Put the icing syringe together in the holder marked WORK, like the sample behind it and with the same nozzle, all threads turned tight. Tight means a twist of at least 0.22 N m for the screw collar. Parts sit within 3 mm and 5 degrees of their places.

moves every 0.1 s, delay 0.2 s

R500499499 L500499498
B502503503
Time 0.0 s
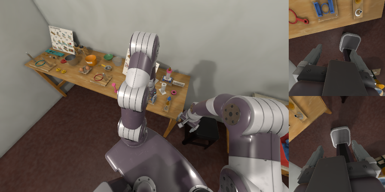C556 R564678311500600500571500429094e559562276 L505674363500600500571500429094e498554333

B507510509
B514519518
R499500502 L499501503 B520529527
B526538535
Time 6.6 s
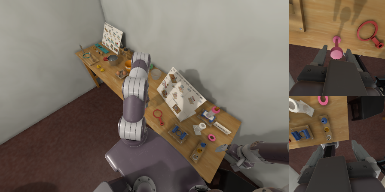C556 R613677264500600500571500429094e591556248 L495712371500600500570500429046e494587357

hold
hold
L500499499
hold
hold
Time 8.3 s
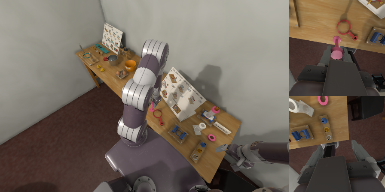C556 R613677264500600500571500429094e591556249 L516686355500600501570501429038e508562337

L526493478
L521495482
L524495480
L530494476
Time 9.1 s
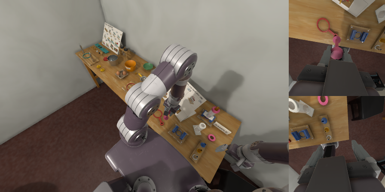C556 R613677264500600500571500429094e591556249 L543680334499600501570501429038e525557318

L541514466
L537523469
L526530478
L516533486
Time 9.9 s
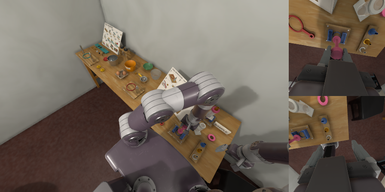C556 R613677264500600500571500429094e590556249 L569695313499600500570501429038e546573305

hold
L498500500
hold
hold
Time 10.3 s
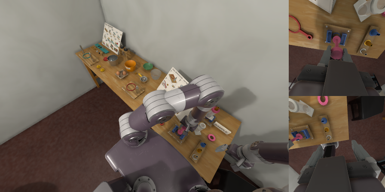C556 R613677264500600500571500429094e590556249 L570699313500600500570500429038e547576305

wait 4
L498500501
hold
hold
hold
L499503501
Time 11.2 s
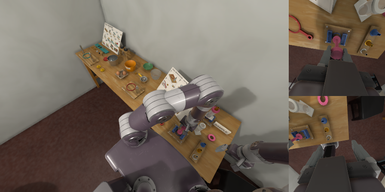C556 R613677264500600500571500429094e590556249 L569699313500600500570500429038e547576306

L499508503
L499512503
L499513501
L499509500
L499503500
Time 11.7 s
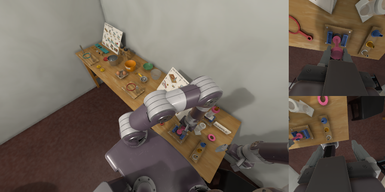C556 R613677264500600500571500429094e590556249 L569702314500600500570500429038e549579307

L499500500
hold
hold
L499500500
hold
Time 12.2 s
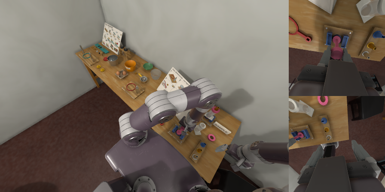C556 R613677264500600500571500429094e590556249 L569705314500600500570500429038e550581307

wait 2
L499500499
L499502499
L499504499
L499504499
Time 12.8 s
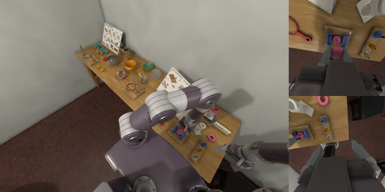C556 R613677264500600500571500429094e590556249 L569705314500600500570500429038e550582307

L499504500
L499504500
L499504500
L499504500
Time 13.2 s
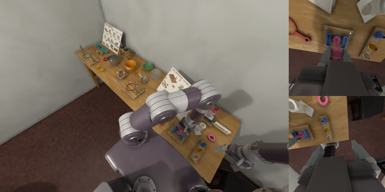C556 R613677264500600500571500429094e590556249 L570707314500600500570500429038e551583307

L499503500
L499499500
hold
hold
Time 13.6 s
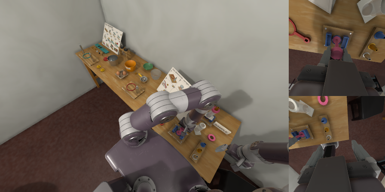C556 R613677265500600500571500429094e591556249 L570708314500600500570500429038e551584308

hold
hold
hold
L499499500500500500524
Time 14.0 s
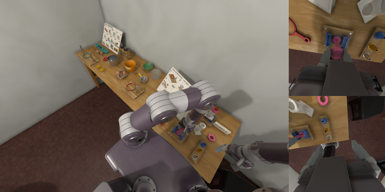C556 R613677264500600500571500429094e590556249 L570708314500600500570500429038e551584307

hold
hold
hold
R498500502500501500486 L498497499
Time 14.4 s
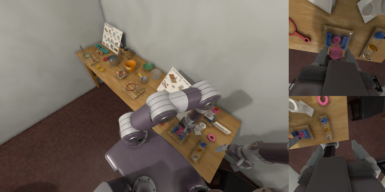C556 R613677264500600500571500429094e590556249 L570708314500600500570500429062e551584307

R498502507500502500500 L498491499
R499504516500504500500 L499485500
R499508528500508500500 L499480501
R498512538500513500500 L496480504
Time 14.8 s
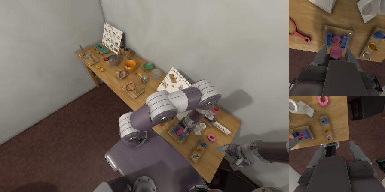C556 R613677266500600500570500428080e590557250 L570706314500600500570500429062e550583307

R497515544500518499500 L489481511
R497516548501520499500 L482482520
R498517550501522500500 L474481529
R498517550501523500500 L468481535
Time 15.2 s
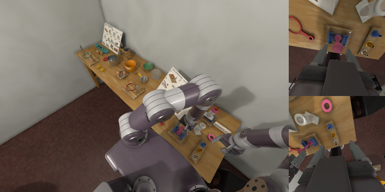C556 R612682280500600499556499417080e591563260 L568699316500600500570500429062e546576308

R497518549501522500500 L466482537
R498519547501521499500 L465482538
R498518543501518499500 L465483538
R499517537501514500500 L465483538
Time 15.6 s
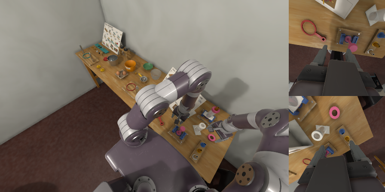C556 R612690301500600499527499404080e590574273 L556691329500600500570500429062e536568317

R499515530502509500500 L465483538
R499514520502505500500 L466484537
R499514510 L469485534
R500512503 L473487529
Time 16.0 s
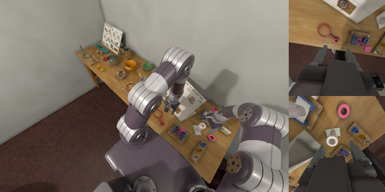C556 R612697317500600499506499400080e590586282 L541684345500600500570499429062e523562326

R500506500 L478490524501500500500
R500501499 L484492518
R500500498 L489495511
R500500498 L494497505
